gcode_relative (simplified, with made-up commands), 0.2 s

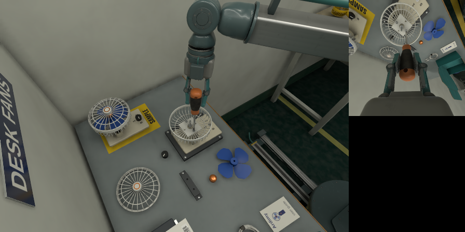R 641 655 1059, -19 18 -97, -72 -69 2, 32. Base. Camera 340 892 1518, 51 -27 -82, -52 -85 -4

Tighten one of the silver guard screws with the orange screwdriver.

G91 G1 X1.4 Y1.3 Z-2.7 A-0.1 B0.0 C16.8 S0.0
